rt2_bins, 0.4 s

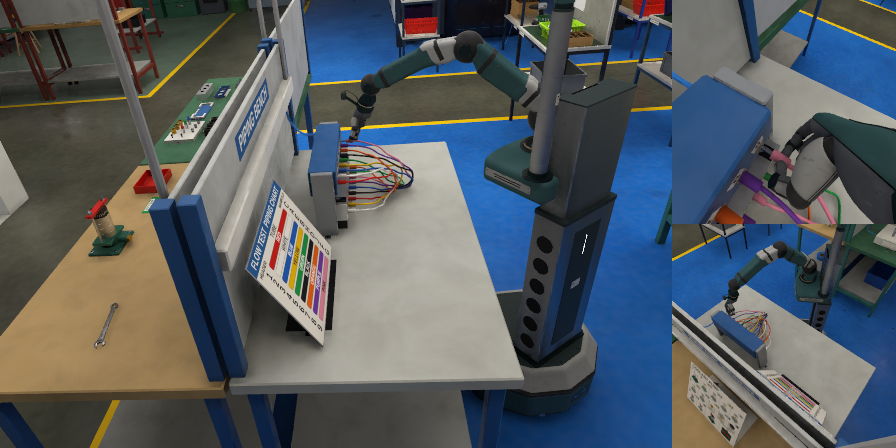R 586 424 166, -22 57 -79, 71 -46 -53, 2, tips 19 34 106, 18 57 108, 7 45 62. Base. Camera -883 1355 964, 72 -41 -55, -54 -84 -9

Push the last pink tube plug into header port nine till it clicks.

0 127 128 126 128 128 128 254 128 128 128 128 128 128 128 128 128 128 128 128
